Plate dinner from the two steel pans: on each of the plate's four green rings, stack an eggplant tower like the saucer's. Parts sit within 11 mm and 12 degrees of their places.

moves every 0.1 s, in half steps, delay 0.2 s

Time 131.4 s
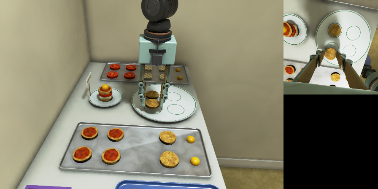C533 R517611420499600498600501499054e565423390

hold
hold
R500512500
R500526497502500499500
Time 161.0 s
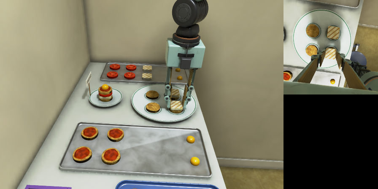C533 R541614422500600500600500497047e574419396

hold
hold
hold
R500488500
R498474504
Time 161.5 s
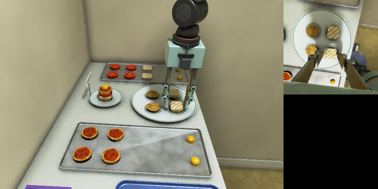C533 R541614422500600500600500497063e574420396

R494458522
R486456548
R475472581
R468494604
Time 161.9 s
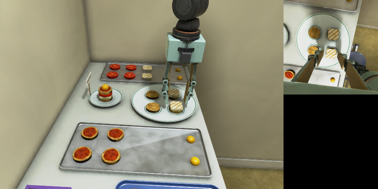C533 R540608425500600500600500497063e577417394

R463510615
R464510616
R464508616
R464508616
